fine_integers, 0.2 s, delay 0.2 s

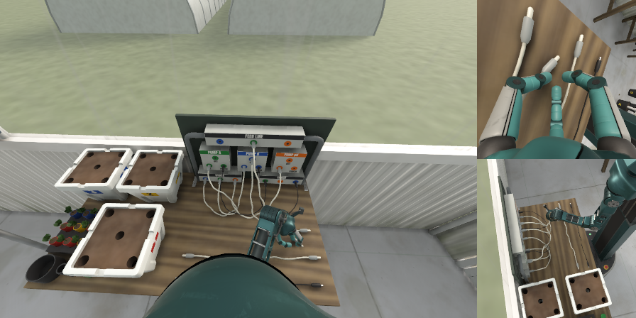R 302 -262 796, -42 -41 -81, -90 32 31, 20, tips 0 -18 152, 17 10 152, -15 9 152. Base. Camera 108 -8 1567, 67 -7 -74, -10 -100 0
30186,-26160,79621,15372,-19867,900,2023,0,-1796,15236,1703,983,15220,-1526,881,15224,0,0,0

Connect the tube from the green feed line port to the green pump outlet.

31369,-26211,80746,12885,-19038,651,2044,0,-1771,15260,1746,977,15233,-1481,847,15191,12,0,1
